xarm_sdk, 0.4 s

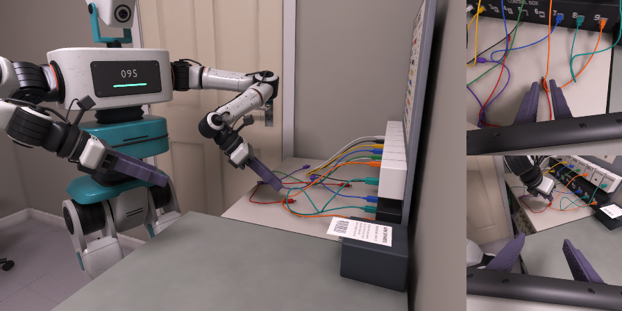R 400 -81 966, 18 82 -54, 98 -21 0, 80. L 479 262 864, 49 51 -70, 72 -69 0, 23. Base. Camera 1013 -391 1193, -71 64 -27, 68 73 -4
right.set_servo_cartesian([400.0, -81.4, 966.1, 179.7, -57.3, 78.1])
right.set_gripper_position(529)
left.set_servo_cartesian([479.3, 261.7, 864.0, -179.8, -45.2, 46.0])
left.set_gripper_position(152)
base.move(0.0, 0.0, 0.0)

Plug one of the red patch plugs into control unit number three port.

right.set_servo_cartesian([400.2, -81.3, 966.2, 179.7, -57.3, 78.1])
left.set_servo_cartesian([476.4, 256.2, 851.3, -179.9, -41.3, 47.0])
left.set_gripper_position(112)
